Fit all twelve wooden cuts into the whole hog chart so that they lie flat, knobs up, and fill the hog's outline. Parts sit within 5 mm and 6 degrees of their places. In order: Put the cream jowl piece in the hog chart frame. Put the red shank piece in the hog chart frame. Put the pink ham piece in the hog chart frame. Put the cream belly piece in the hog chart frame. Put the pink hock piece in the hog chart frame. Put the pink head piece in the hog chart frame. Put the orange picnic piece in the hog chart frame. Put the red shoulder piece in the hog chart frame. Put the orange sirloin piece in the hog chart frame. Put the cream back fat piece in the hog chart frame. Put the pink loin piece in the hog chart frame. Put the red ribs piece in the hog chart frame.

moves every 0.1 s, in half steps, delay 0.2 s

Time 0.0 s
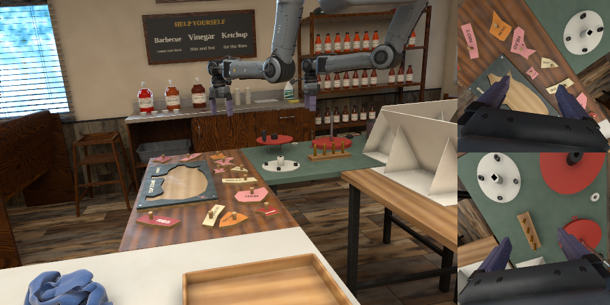C515 R599560649498600501501499600094e658502579 L488555622503600505574501433094e546506552

hold
B500500503
B500501510
B500502519
B500503528
B500504537
B500505546
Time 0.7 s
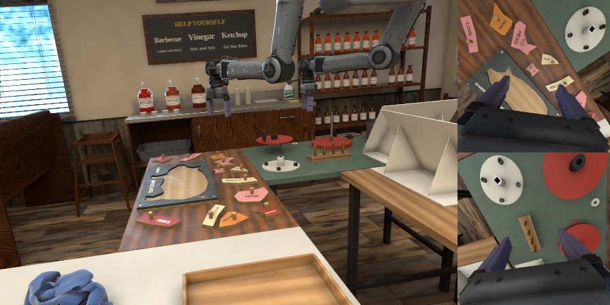C515 R593560648498600500497499600094e656502580 L484555616503600505577501436094e545506549

B501506554
B501507560
B501507566
B502508570
B503508574
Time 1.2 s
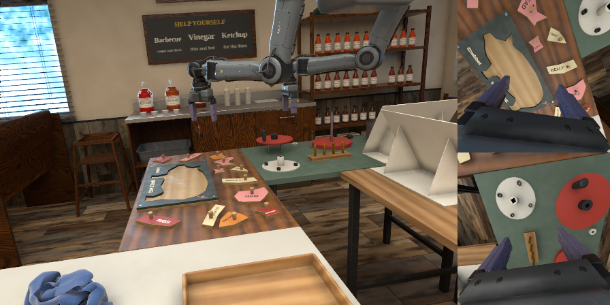C515 R568560640498600500477499597094e644502586 L467555586502600506588501453094e541506535

B503508577
B503508578
B504508578
B504508577
B504508575
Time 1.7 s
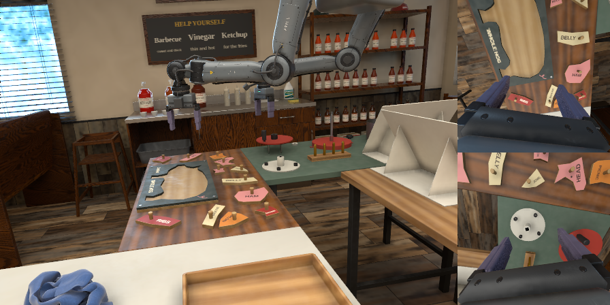C515 R535560620498600500449500586094e624502591 L454555540500600506598501481094e540506512

B503508572
B503507568
B503507562
B503506555
B503505548
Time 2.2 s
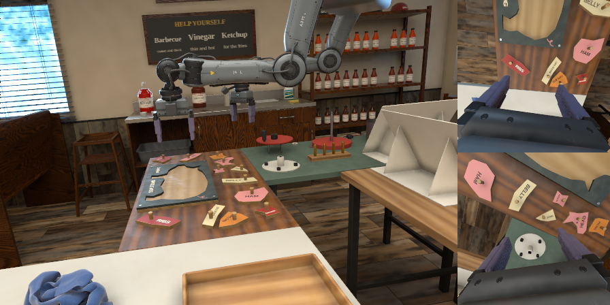C515 R509560594498600499427500569094e603502590 L454555494498600506600501509094e544506491

B502504540
B501503532
B501502523
B501501513
B501501505
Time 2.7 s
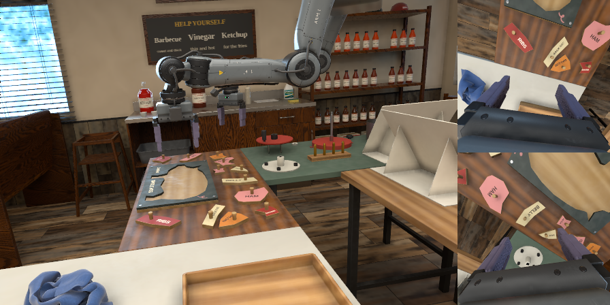C515 R499560576499600499417500556094e590502587 L460555468497600505597501525094e550506479

B501500506
B502500515
B503500525
B504501534
B505501543
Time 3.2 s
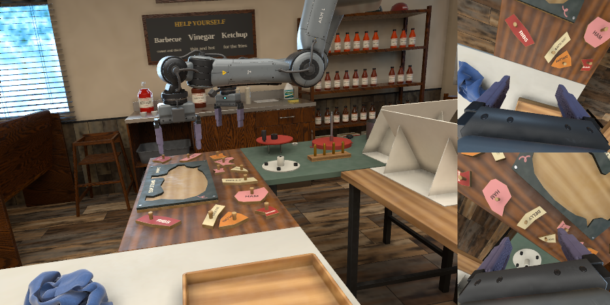C515 R496560571499600499415499552094e587502586 L462555462497600505596501529094e552506477

B506501551
B507501558
B507501564
B508501569
B508501573
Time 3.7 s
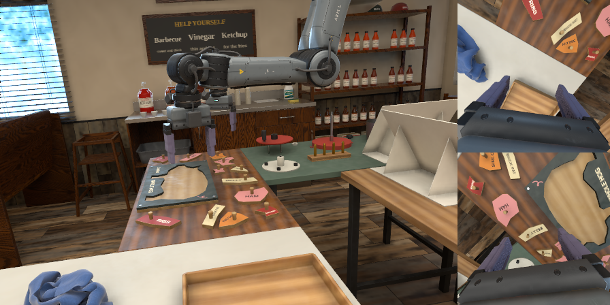C515 R487560550499600498406499535094e574502583 L475555437496600505588501547094e559506469

B509501576
B509501578
B509501578
B509502577
B509502576
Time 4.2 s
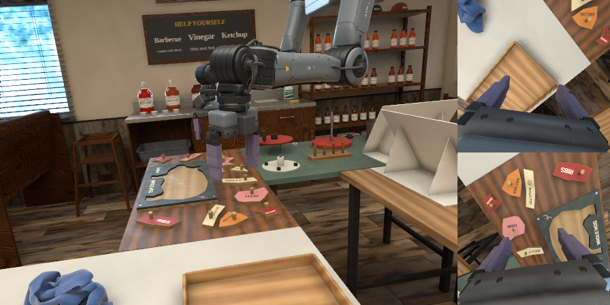C515 R482560520499600498400499510094e556502573 L499555407495600503573501568094e574506459

B509501573
B508501568
B507501563
B506501557
B506501550
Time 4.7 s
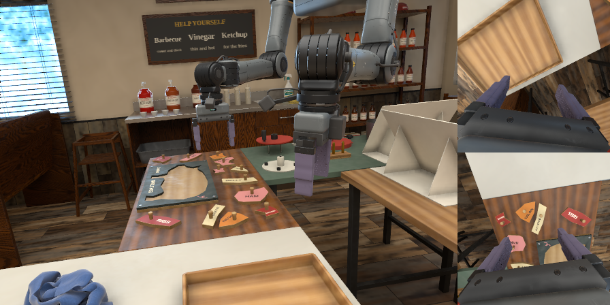C515 R485560486500600498402499481094e541502558 L534555383494600502551501586094e591506454

B505500542
B504500534
B503500525
B502500515
hold
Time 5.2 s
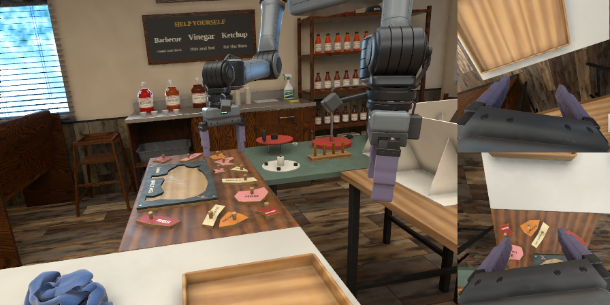C515 R493560464500600498407499462094e534502547 L561555373494600501533501594094e602506454

hold
hold
hold
hold
R500500500500500500460 L500480500496500502500
R500500500500500500460 L498456498491500505500
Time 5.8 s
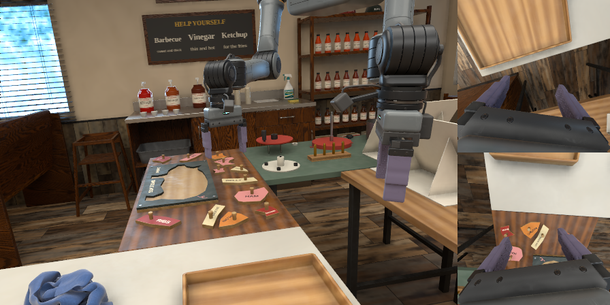C515 R494560463500600498408499461094e534502545 L563555372494600501532501595094e604506454

R500500500500500500460 L498434496487500507500
L498414496485500508500
R500500500500500500460 L498404496483500508500
R500500500500500500468 L497402494481500508500
L497402494481500510500
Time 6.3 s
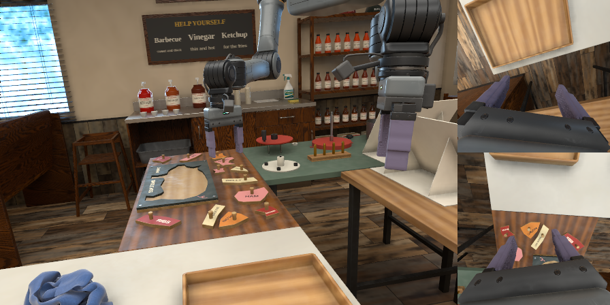C515 R494560463500600498408500461064e534502545 L563540372489599491531512594094e606507456

L496406496483500510500
L498420496485500508500
L498434496487500505500
L498454498492500503500
L500474498496500504500
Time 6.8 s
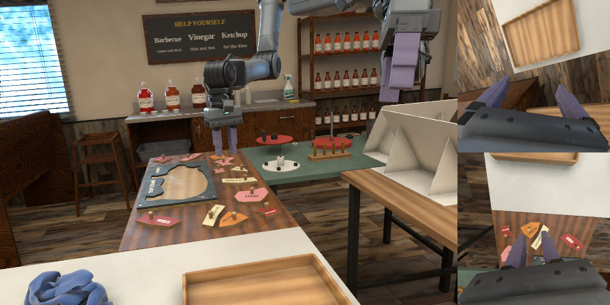C515 R494560463500600498408500461032e534502545 L562514370481595474529531591094e609507454

L500490500
hold
hold
hold
R496498498500498502500
R489492495499494506500
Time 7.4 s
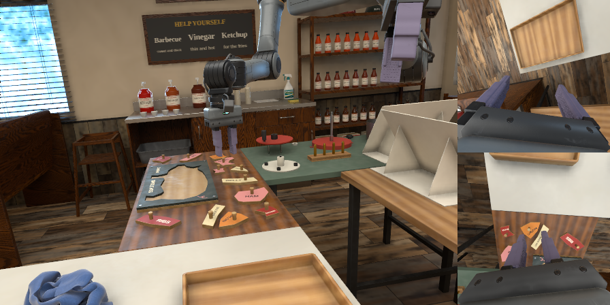C515 R494560463500600498408500461032e534502545 L562508370478593470529535589094e609506452

R475484491496488514500
R463476488496480520500
R455470485495472524500 L500500500
R450462478495464530500
R448456478496458536500
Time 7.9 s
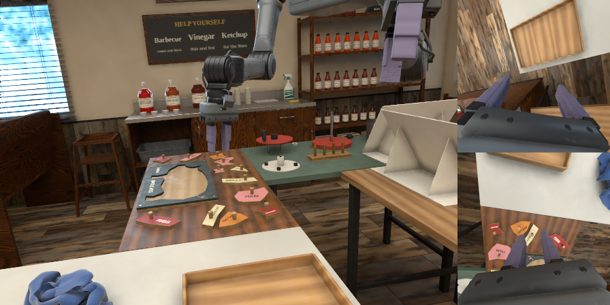C515 R487556460489599495414488450032e529502546 L562508370478593470529535589094e609506452

R450452478497452540500
R456454481499446540500
R463458486503440541500e421474537
R470464497509436541500e415464540
R475476511516432540500e416458547
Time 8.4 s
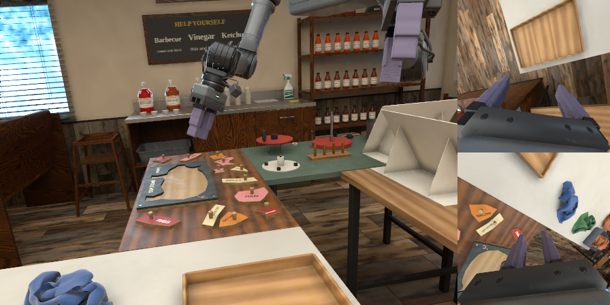C515 R474544455459589481455462419032e513499554 L562508370478593470529535589094e609506452

R485494528522430539500e417452553
R488510549528430535500e419444559 L500500500
R489524575535432530500e426438564
R488538601541434525500e432432569
R489550632548438518500e441426574
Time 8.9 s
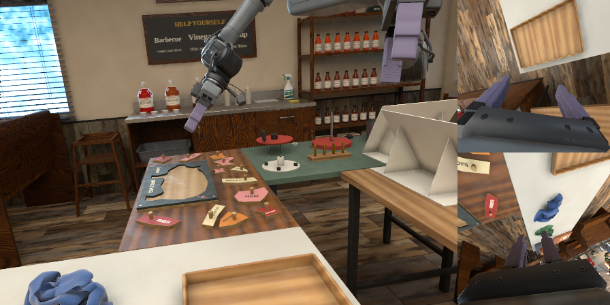C515 R469541463446577466529478407032e489486568 L562507370478593470529535589094e609506452

R488554658551444510500e451424579
R489554682554450504500e460422582
R495548703557456498500e472422583
R504538714555462490500e484422583
R515528717552470484500e495428582
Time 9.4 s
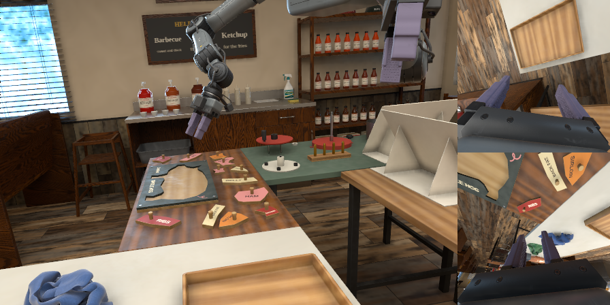C515 R467554506454586476575523437032e474465589 L562508370478593470529535589094e609506452

R529516717551478480500e503434581
R547502707547484475500e514444574
R558492692541488473500e520448569
R569488671535492472500e521454561
R576482648529494471500e526462555
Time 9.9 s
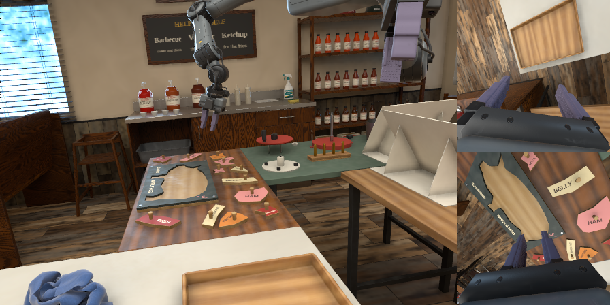C515 R476559564474596510592528471032e474445612 L562507370478593470529535589094e609506452

R576478624523498472500e528468550
R575478601519500476500e527476541
R567480580517500478500e524486535
R557482561512500481500e519488524
R546486541508500485500
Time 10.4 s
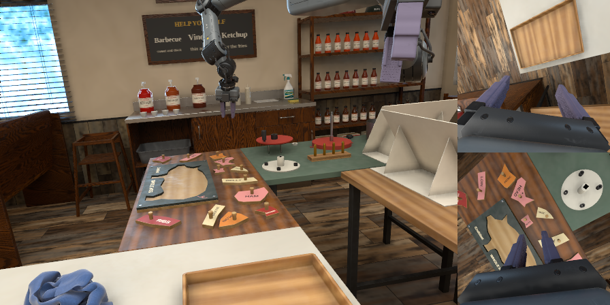C515 R497553600498595531597509479032e482435628 L562507370478593470529535589094e609506452

R529490526505500491500
R517496514505500494500
hold
R500500500500502500500
hold
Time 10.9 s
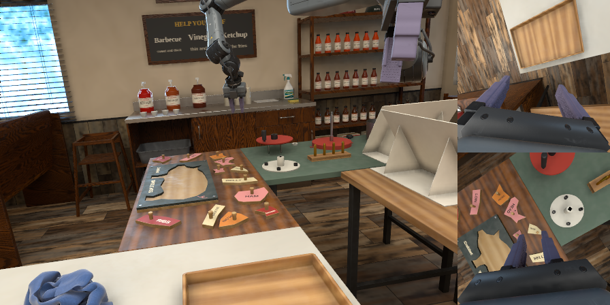C515 R507550609508593537598500479032e486433633 L562508370478593470529535589094e609506452

hold
R498502498
R498508498e498508498 L500506500e496508504
R500516500e500516500 L500518500e496518504
R500526502e500526502 L500526500e498528500
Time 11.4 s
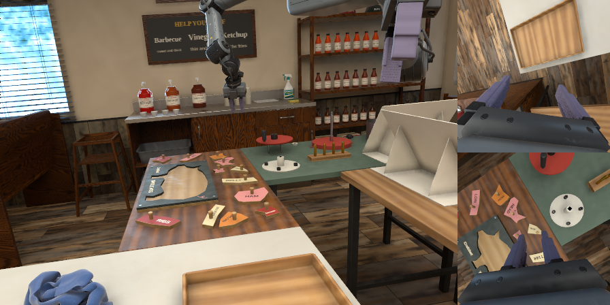C515 R507551608508593537598500479032e486433633 L562508370479593470529535589094e609506452

R500534500e502534502 L500534500e500536498
R500542498e500542500 L500542500e500540500
R500550500e495544493 L500550500e501542506
R500550500e493544493 L500550500e499542506
R500544500e498542498 L500544500e500542502
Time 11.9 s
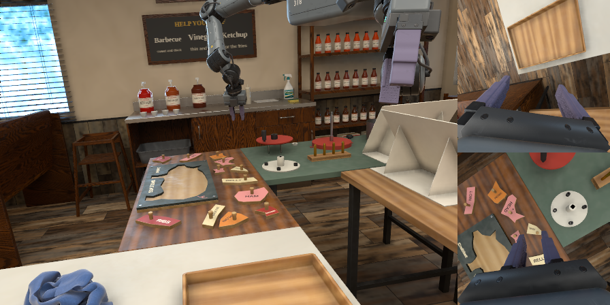C515 R507560608508593537598500478032e486441633 L562517370478593470529535589094e609514453

R500540500e502540502 L500540500e500540500
R500538500e502538502 L500540500e500540500
R500540500e500540500 L500542502e500540500
R500538498e500540500 L500538500e500540498
R500540500e500540500 L500538500e500540500
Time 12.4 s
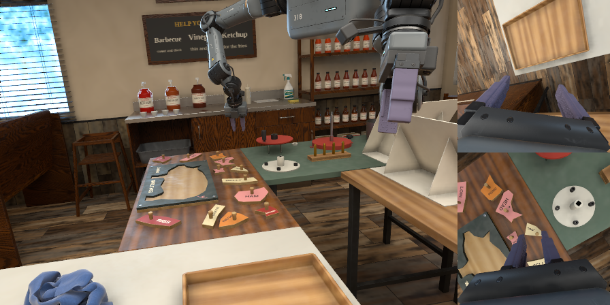C515 R507573609508593537598500478032e485453632 L562530370478593470529535589094e609526454

R498540500e502540502 L500538500e500540500
R500540500e500540500 L500540500e500540500
R500538500e500538500 L500538500e500540498
R500540500e500540500 L500540500e500540500
R500540500e500540500 L500542500e500540500
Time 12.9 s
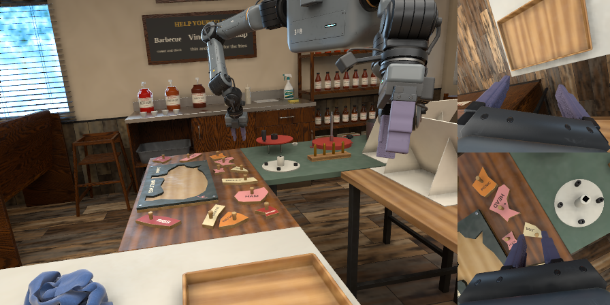C515 R507584608508593537598500478032e485464632 L562541370478593470529535589094e609537454

R500540500e500540500 L500542500e500540500
R500540500e500540500 L500540500e500540500
R500540500e502540502 L500538500e500540500
R500540500e500540500 L500540500e500540500
R500538500e500540500 L500538500e500540500
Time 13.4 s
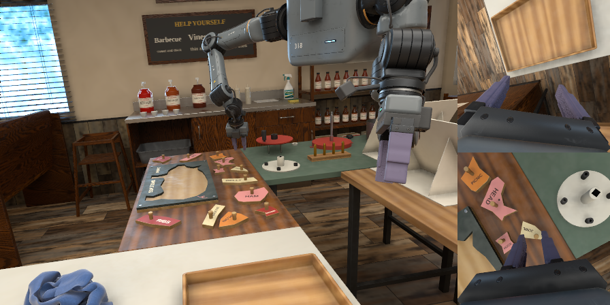C515 R507595608508593537598500479032e485476632 L562552370478593470529535589094e609549454

R500538500e500540500 L500538500e500540500
R500540500e502540502 L500538500e500540500
R500538500e502538502 L500538500e500540498
R500530500e505536507 L500532500e499540494
R500522500e507530509 L500522500e499532492
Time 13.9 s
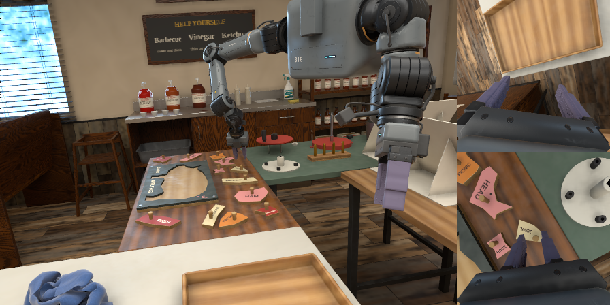C515 R506606608508593537598500478032e485487632 L562563370478593470529535589094e609560454

R500514500e504516504 L500512500e500516496
Le500504500
hold
hold
hold
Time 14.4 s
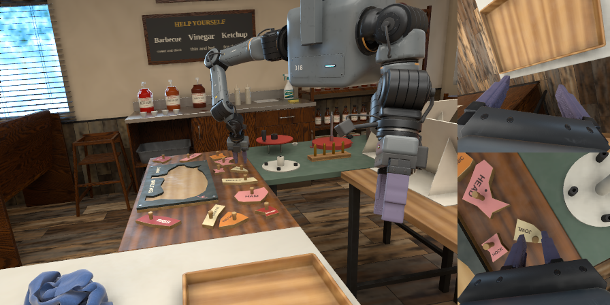C515 R506610608508593537598500478032e487493633 L562567370478593470529535589094e609566452

R500516500
R500530498e488516484
R500532498e491520487
R500528498500498500468e493518489
R498518500
R500508500498500500500
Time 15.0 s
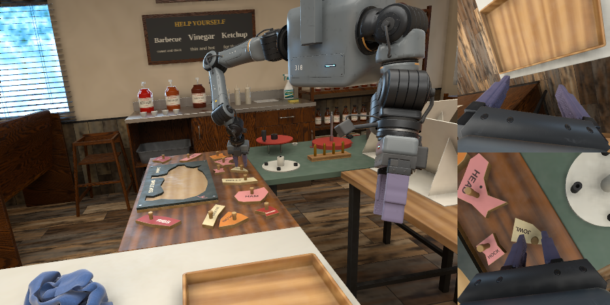C515 R506615608508593537598500478032e485496631 L562567370478593470529535589094e609566453

R500502500
hold
hold
hold
hold
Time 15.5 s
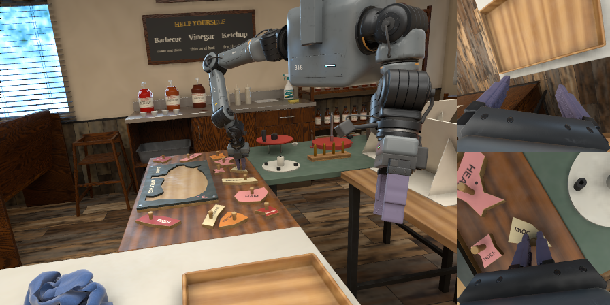C515 R506618608508593536598500479015e484497630 L562568370479593470529535589094e609566453

hold
R498478500e514494516
R494456501500496500500e527484531
R481452506500482500500e530482534
R463456508502470500500e527484529
R455468509502466500500e518484520
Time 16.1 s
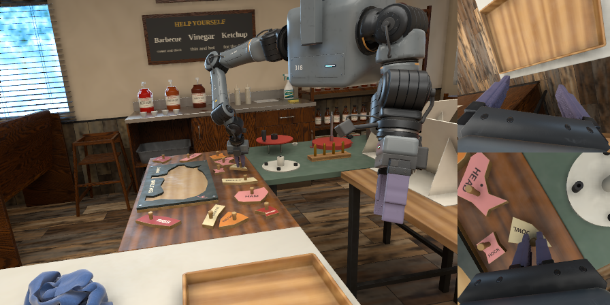C515 R506613608507593536598500480014e487495634 L562567370478593470529535589094e609566453

R455482509500464500500
R453492507500462502500
R455498509500462500500
R455500507500464500500
R453500507500464502500
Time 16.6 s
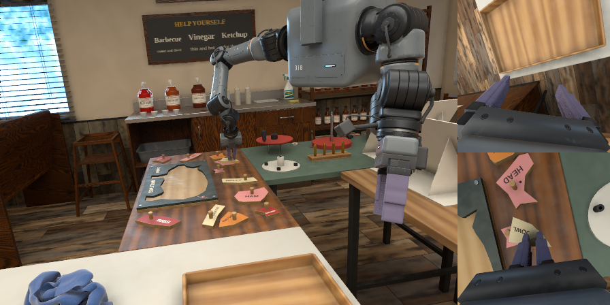C515 R494606611495593537599500513014e493491640 L562568370478593470529535589094e609566453

R455500509500464502500
R455500509500464500500
R455500507500462500500
R455498505500462500500
R455498507500464500500
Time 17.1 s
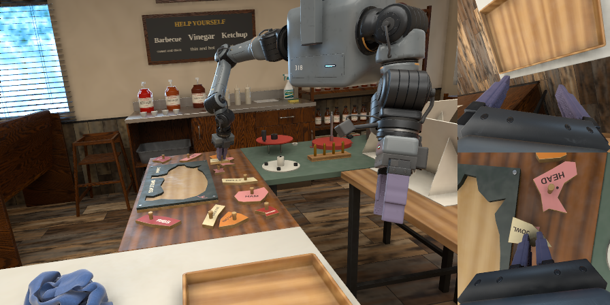C515 R481606613483593533589500546014e499488644 L562568370478593470529535589094e609566453

R455500509500464500500
R455500507498462500500
R455500507498462502500
R455500507500462502500
R455500507500462500500
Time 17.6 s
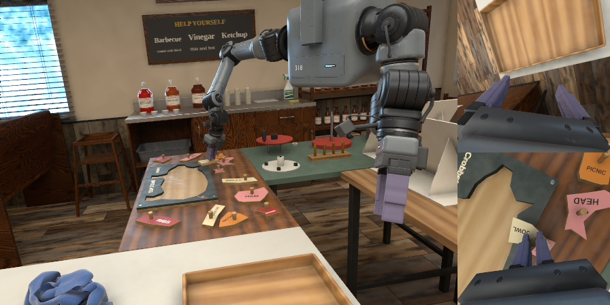C515 R469606615473593525567499575014e505485648 L562567370478593470529535589094e609566453

R455498507500464500500
R455498507500464500500
R457500507500462500500
R457500507500462500500
R455500507500464500500
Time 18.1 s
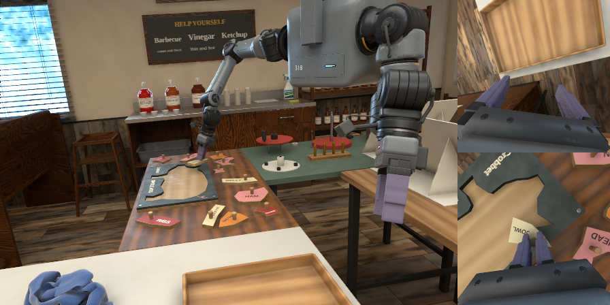C515 R456606617466593514536500593014e508483650 L562568370478593470529535589094e609566453

R455500507500464500500
R455500505498464500500e500504502
R457498507498464500500
R455498507500464502500
R457500507500462500500
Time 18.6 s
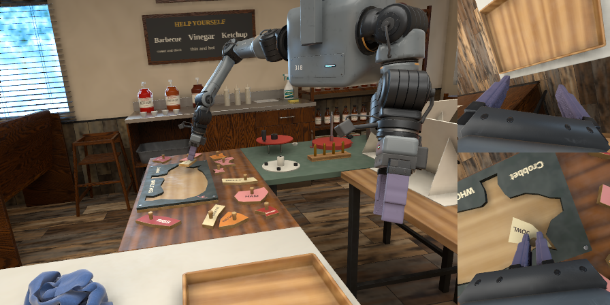C515 R444606619463593500501500600014e508483650 L562567370478593470529535589094e609566453

R457500507500462500500
R457500507500464500500
R455502507500464500500
R457504505500466500500
R465508506500472500500
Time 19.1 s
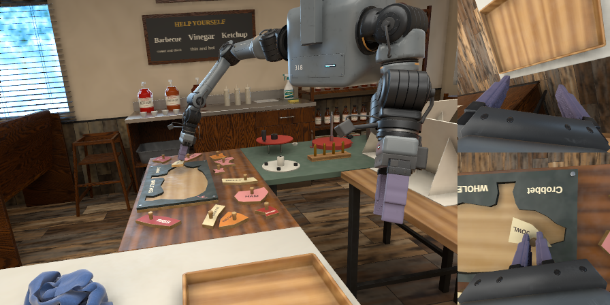C515 R431606622466593487465500594014e503485647 L562568370479593470529535589094e609566453

R473514505500478500500
R486520502500488502500
R496522502502496502500
R502514502
R500506500
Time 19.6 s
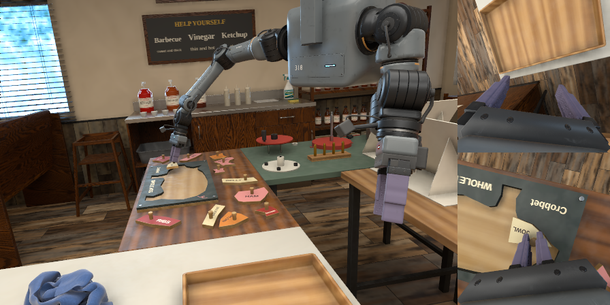C515 R422609623469593479444500583014e496489642 L562568370479593470529535589094e609566453

hold
hold
hold
R500506500498500500500
R500512500
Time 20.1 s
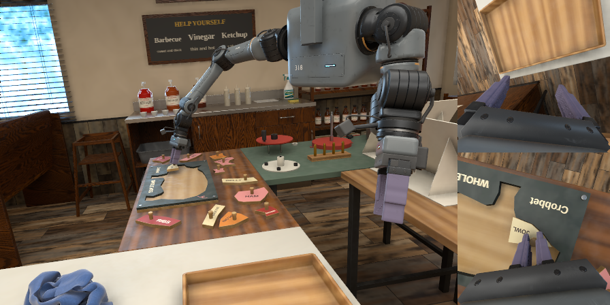C515 R423611623469593480444499583014e495490642 L562568370478593470529535589094e609566453

R500514500
R500514500
R498512500
R496508502
R496504502
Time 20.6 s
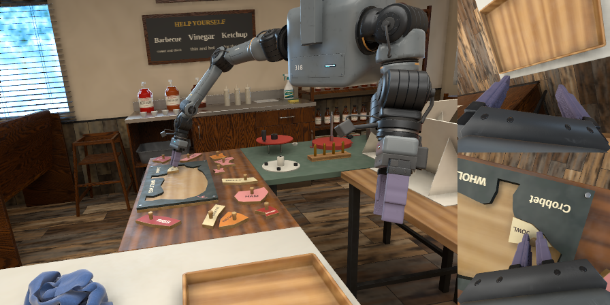C515 R423614623469593479443500583014e494491640 L562568370478593470529535589094e609566453

hold
hold
R498502500500500500518
hold
hold
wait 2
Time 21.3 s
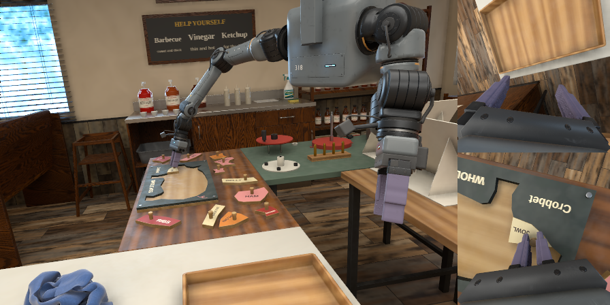C515 R422615623470593479443500582023e493492640 L562568370478593470529535589094e609566453

hold
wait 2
R500478500500496500500
R505456494500492500500
R523450472500486500500
R545456443500480500500
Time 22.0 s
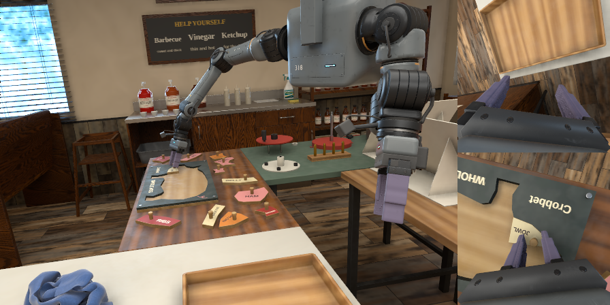C515 R422615623470593479443500582032e494491640 L562567370478593470529535589094e609566453

R561474425500476500500
R566492417500474500500
R568500415500474498500
R570500414498474498500
R568500415498474500500
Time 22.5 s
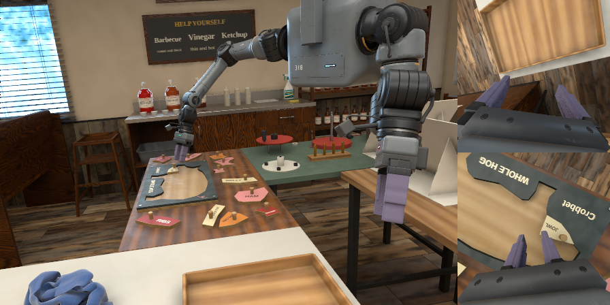C515 R434604607474593473428500569032e501485646 L562568370478593470529535589094e609566453

R568500415500474500500
R570500415500474500500
R568500415500474500500
R568502415500474500500
R568502415498474498500
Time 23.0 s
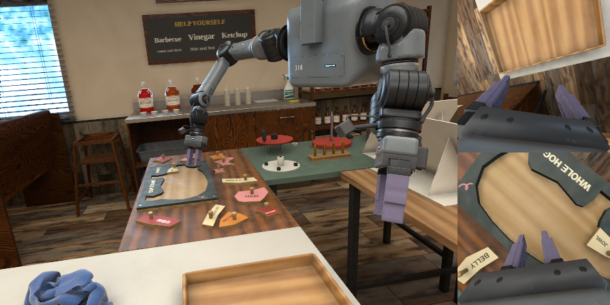C515 R454604583482593468413500549032e501485646 L562568370479593470529535589094e609566453

R570500414498474498500
R570498415500474500500
R568500415500474500500e461526467
R568500417500474500500e455526455
R566498415500474500500
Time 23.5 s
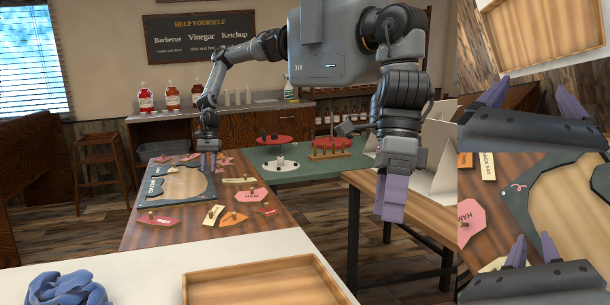C515 R473604559491593464403500525032e494491640 L562568370479593470529535589094e609566453

R568500417500474500500
R570502415500474500500
R570500415500474498500
R570500415500474498500
R568500417498474500500e459532405
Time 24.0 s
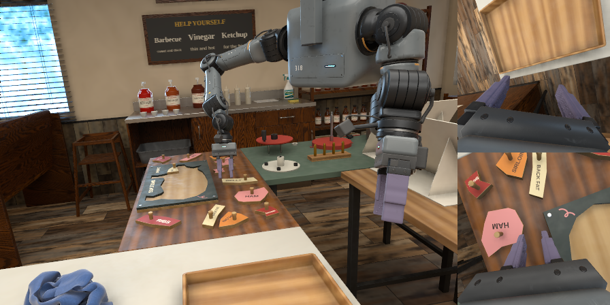C515 R491604535500593463400500500032e480500625 L562568370479593470529535589094e609567452

R568500417500474500500
R568498417500474500500
R568500417500476500500
R565504421500476500500
R556514432500478500500
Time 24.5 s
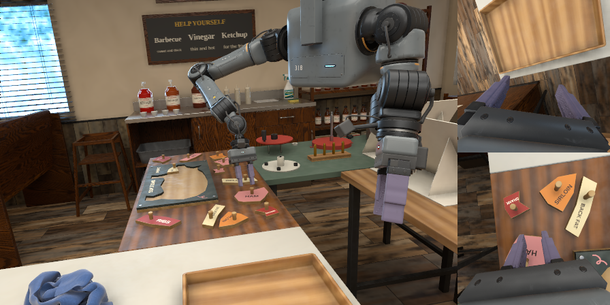C515 R509604514509593464403500477032e469509597 L562568370479593470529535589094e609566453

R542522447500482500500
R524524471500490500500
R509522491500494500500
R502514500
R500506500
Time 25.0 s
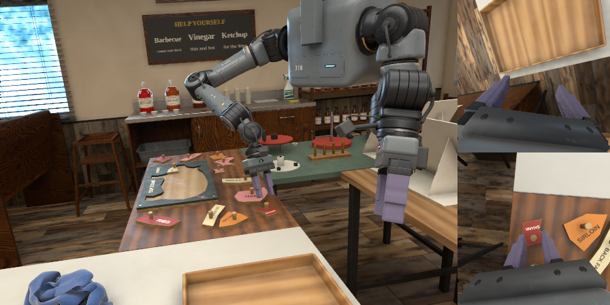C515 R523608495515593466409500458032e469517574 L562567370479593470529535589094e609566453

hold
hold
hold
R500516502
R500530500
